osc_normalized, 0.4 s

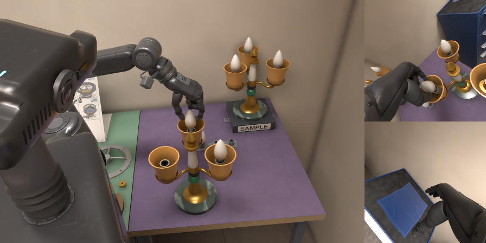R 338 -518 510, 0 0 -100, 100 0 0, 96, tips 15 -12 123, 21 106 124, 4 106 125, -13 107 122, -28 104 102. L 331 352 267, 0 0 -100, -87 50 0, 20, tips 13 -22 124, 17 -70 125, 7 -44 71, -10 -41 65, -21 -41 58. Base. Camera 91 -308 811, 24 74 -62, 93 -37 -8

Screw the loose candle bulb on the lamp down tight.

[0.000, 0.000, 0.000, 0.000, 0.000, 0.000, -1.00, 0.000, 0.000, 0.000, 0.000, 0.000, 0.000, 0.000, 0.000, 0.000, 0.000, 0.000, 0.000, 0.000, 0.000, 0.000, 0.000, 0.000, 0.000, 0.000, 0.000, 0.000, 1.00, -0.010, -0.074, -0.008, 0.007, 0.073, -0.013, 0.000, 0.000, 0.000, 0.000, 0.000, 0.000, 0.000, 0.000, 0.000, 0.000, 0.000, 0.000]
